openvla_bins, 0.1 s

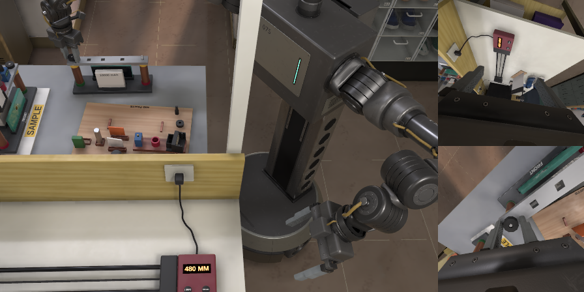R -536 -324 1529, -4 59 81, 92 33 -20, 36. L 165 217 891, -60 49 63, 5 81 -58, 110. Base. Camera 1226, 4 -58 -81

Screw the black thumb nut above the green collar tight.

128 128 127 130 100 92 84 128 128 128 128 128 128 255 128 128 128
